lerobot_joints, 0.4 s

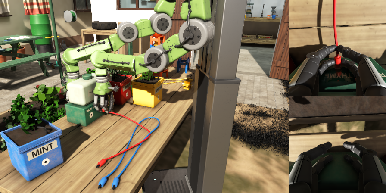R joints -7 14 52 9 29 -91 155, 562 -129 43, -4 3 -100, -52 -86 -1, 26, tips 18 -21 147, 18 21 146, -18 22 147, -18 -21 147. L joints -35 -12 55 46 145 109 56, 411 -36 50, -2 1 -100, 56 83 -1, 0, tips 19 6 147, 18 -9 148, -18 -12 144, -18 14 145. Torso joints 782. Base. Camera 292 992 542, -7 -92 -38, -100 8 -1
{"right_j1.pos": -7.1, "right_j2.pos": 13.7, "right_j3.pos": 52.1, "right_j4.pos": 9.0, "right_j5.pos": 29.1, "right_j6.pos": -91.3, "right_j7.pos": 154.7, "right_grip.pos": 21, "right_thumb_x.pos": 18.4, "right_thumb_y.pos": -21.3, "right_thumb_z.pos": 146.9, "right_index_x.pos": 18.4, "right_index_y.pos": 20.9, "right_index_z.pos": 146.4, "right_middle_x.pos": -18.4, "right_middle_y.pos": 22.4, "right_middle_z.pos": 147.0, "right_ring_x.pos": -18.4, "right_ring_y.pos": -20.8, "right_ring_z.pos": 146.8, "left_j1.pos": -35.1, "left_j2.pos": -12.3, "left_j3.pos": 55.0, "left_j4.pos": 46.0, "left_j5.pos": 145.2, "left_j6.pos": 109.1, "left_j7.pos": 55.9, "left_grip.pos": 0, "left_thumb_x.pos": 18.8, "left_thumb_y.pos": 6.0, "left_thumb_z.pos": 146.6, "left_index_x.pos": 18.4, "left_index_y.pos": -9.1, "left_index_z.pos": 147.6, "left_middle_x.pos": -18.4, "left_middle_y.pos": -12.3, "left_middle_z.pos": 143.8, "left_ring_x.pos": -18.4, "left_ring_y.pos": 13.5, "left_ring_z.pos": 144.7, "t1.pos": 782.5, "forward.pos": 0.0, "left.pos": 0.0, "turn_left.pos": 0.0}

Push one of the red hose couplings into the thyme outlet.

{"right_j1.pos": -7.3, "right_j2.pos": 13.6, "right_j3.pos": 50.8, "right_j4.pos": 11.5, "right_j5.pos": 29.9, "right_j6.pos": -93.4, "right_j7.pos": 156.0, "right_grip.pos": 21, "right_thumb_x.pos": 18.4, "right_thumb_y.pos": -21.2, "right_thumb_z.pos": 146.9, "right_index_x.pos": 18.4, "right_index_y.pos": 21.2, "right_index_z.pos": 146.4, "right_middle_x.pos": -18.4, "right_middle_y.pos": 21.4, "right_middle_z.pos": 146.0, "right_ring_x.pos": -18.4, "right_ring_y.pos": -22.2, "right_ring_z.pos": 147.3, "left_j1.pos": -35.4, "left_j2.pos": -14.6, "left_j3.pos": 57.2, "left_j4.pos": 46.5, "left_j5.pos": 145.8, "left_j6.pos": 107.2, "left_j7.pos": 56.8, "left_grip.pos": 0, "left_thumb_x.pos": 18.8, "left_thumb_y.pos": -16.0, "left_thumb_z.pos": 129.6, "left_index_x.pos": 18.4, "left_index_y.pos": 24.4, "left_index_z.pos": 120.1, "left_middle_x.pos": -18.4, "left_middle_y.pos": 18.7, "left_middle_z.pos": 123.8, "left_ring_x.pos": -18.4, "left_ring_y.pos": -18.5, "left_ring_z.pos": 123.7, "t1.pos": 780.3, "forward.pos": -0.2, "left.pos": 0.1, "turn_left.pos": 0.0}
